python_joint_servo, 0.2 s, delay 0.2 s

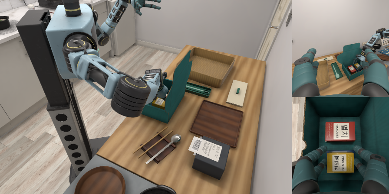R joints 90 63 -118 128 -119 43 -66, 409 -139 59, 28 36 -89, 78 -63 0, 62, tips 19 -39 131, 19 39 131, -19 40 131, -19 -40 131. L joints 8 36 31 127 -69 77 -123, 419 227 405, 46 -88 -7, -89 -46 -4, 112, tips 19 66 131, 19 -66 131, -19 -66 131, -19 66 131. Torso joints 751. Base. Camera 183 -888 730, 14 75 -65, 98 -19 0
right.servo_j([1.576, 1.093, -2.061, 2.233, -2.085, 0.748, -1.144])
right.gripper.move(0.062)
right.move_thumb(0.019, -0.039, 0.131)
right.move_index(0.019, 0.039, 0.131)
right.move_middle(-0.019, 0.040, 0.131)
right.move_ring(-0.019, -0.040, 0.131)
left.servo_j([0.146, 0.633, 0.541, 2.221, -1.211, 1.338, -2.144])
left.gripper.move(0.112)
left.move_thumb(0.019, 0.066, 0.131)
left.move_index(0.019, -0.066, 0.131)
left.move_middle(-0.019, -0.066, 0.131)
left.move_ring(-0.019, 0.066, 0.131)
torso.move(0.751)
base.move(0.000, 0.000, 0.000)

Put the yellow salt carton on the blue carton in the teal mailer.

right.servo_j([1.579, 1.098, -2.060, 2.237, -2.082, 0.751, -1.146])
right.gripper.move(0.079)
right.move_thumb(0.019, -0.049, 0.131)
right.move_index(0.019, 0.049, 0.131)
right.move_middle(-0.019, 0.036, 0.132)
right.move_ring(-0.019, -0.035, 0.132)
